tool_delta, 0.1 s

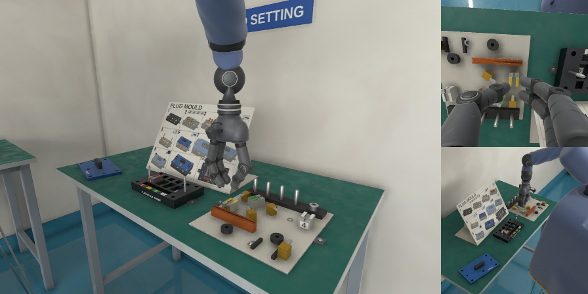R 22 261 639, 0 100 0, -76 0 65, 15, tips 0 -19 177, 15 18 178, -15 18 178. Base. Camera 1136, 0 26 97, 100 1 0

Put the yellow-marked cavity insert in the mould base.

R499500513500500500501t500501500i500499500m500500500 B500500500
